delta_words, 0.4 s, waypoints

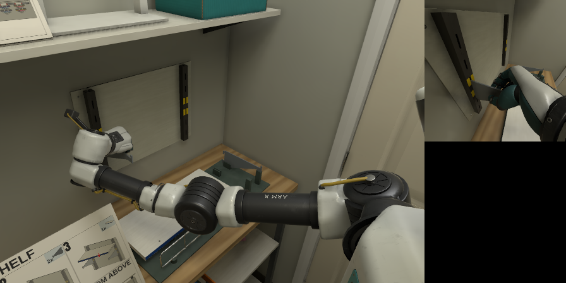R -302 517 784, -41 76 50, 63 -16 76, 15, tips 15 32 124, 21 62 125, 4 61 125, -13 62 122, -28 64 109. Base. Camera 830, 2 53 85, 100 -4 0

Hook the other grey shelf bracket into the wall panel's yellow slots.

R right 1 down 1 near 1t500499500i500500500m500500500r500500500l500500500
